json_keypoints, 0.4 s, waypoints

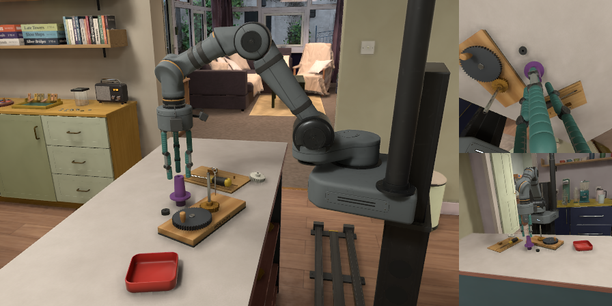R 531 226 109, 0 0 -100, 99 11 0, 46. Base. Camera -56 1077 520, 42 -85 -33, -90 -43 -2
{"arm": {"points": [530.2, 226.3, 229.3, 497.8, 222.7, 109.1, 563.7, 229.9, 109.4]}, "base": [0.0, 0.0, 0.000]}

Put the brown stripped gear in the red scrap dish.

{"arm": {"points": [489.3, 235.6, 286.4, 461.0, 232.4, 166.4, 517.8, 238.7, 166.5]}, "base": [0.1, 0.1, 0.000]}
